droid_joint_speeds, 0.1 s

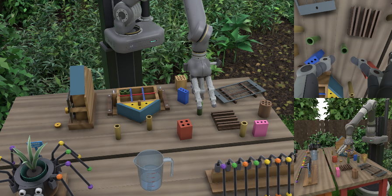R joints -40 37 -36 108 16 49 -9, 588 99 112, 6 -2 -100, 96 -26 6, 45, tips 0 -35 176, 30 125 157, 0 33 178, -30 124 157. Torso joints 764. Base. Camera 1534 -568 863, -76 34 -56, 43 90 -4

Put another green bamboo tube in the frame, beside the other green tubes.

[0.00, 0.10, 0.03, -0.15, 0.00, 0.06, 0.05, 0.70, 0.000, 0.000, 0.000, 0.000, 0.000, 0.000, 0.000, 0.000, 0.000, 0.000, 0.000, 0.000, 0.000, 0.000, 0.000, 0.00]
